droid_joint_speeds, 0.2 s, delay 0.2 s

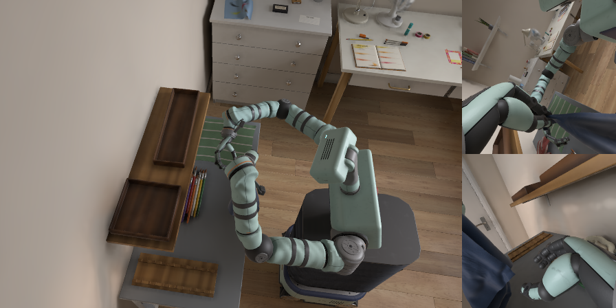R joints 76 63 -33 95 146 -67 45, 569 -87 960, -51 76 -41, 83 56 0, 37, tips 13 14 104, 18 64 105, 3 64 105. L joints 117 35 -13 76 157 -140 23, 504 32 1154, 16 -19 -97, 32 94 -14, 0, tips 14 -33 106, 21 -41 105, 6 -38 105. Torso joints 85. Base. Camera 523 629 2111, 3 -55 -83, -99 -12 4

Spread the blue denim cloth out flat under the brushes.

[0.00, 0.00, 0.00, 0.00, 0.00, 0.00, 0.00, 0.54, 0.000, 0.000, 0.000, 0.000, 0.000, 0.000, 0.000, 0.000, 0.000, 0.00, 0.00, 0.00, 0.00, 0.00, 0.00, 0.00, 1.00, 0.000, 0.000, 0.000, 0.000, 0.000, 0.000, 0.000, 0.000, 0.000, 0.000, 0.000, 0.000, 0.00]
